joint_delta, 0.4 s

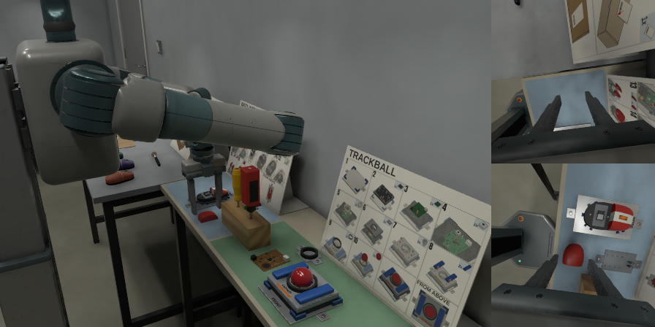R joints 74 2 -104 109 69 -82 20, 400 98 42, 0 0 -100, 100 0 0, 74. L joints 60 64 -76 114 -108 82 140, 501 381 72, 0 0 -100, 100 0 0, 60. Torso joints 774. Base. Camera -13 -1050 656, 41 84 -36, 89 -45 -3

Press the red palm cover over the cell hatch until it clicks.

R491500493491491506494500 B500500500
